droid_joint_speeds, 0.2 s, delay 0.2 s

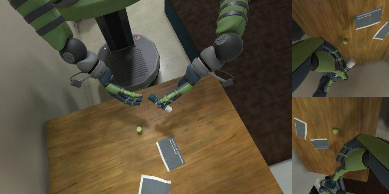R joints -22 48 -16 107 113 16 27, 723 10 215, 64 75 -18, -4 -21 -98, 40, tips 15 13 147, 23 68 144, 6 68 144. L joints 41 79 71 76 137 -54 -53, 769 81 235, 27 -96 1, 19 6 98, 20, tips 15 -26 147, 24 -61 144, 6 -61 144. Torso joints 516. Camera 934 27 720, -38 2 -93, 30 95 -10

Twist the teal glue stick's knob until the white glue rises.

[-0.05, -0.12, 0.06, 0.05, -0.88, 0.01, 1.62, 0.66, 0.000, 0.000, 0.000, 0.000, 0.000, 0.000, 0.000, 0.000, 0.000, 0.00, 0.00, 0.00, 0.00, 0.00, 0.00, 0.00, 0.96, 0.000, 0.000, 0.000, 0.000, 0.000, 0.000, 0.000, 0.000, 0.000, 0.002]
